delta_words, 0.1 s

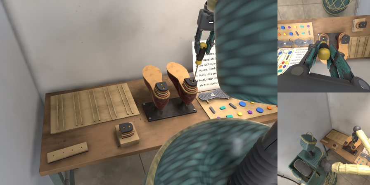R 278 419 749, 1 100 0, -100 1 7, 30. Base. Camera 822, 2 67 74, 100 -3 0

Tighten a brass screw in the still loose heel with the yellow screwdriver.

R right 0 ccw 25 close 30
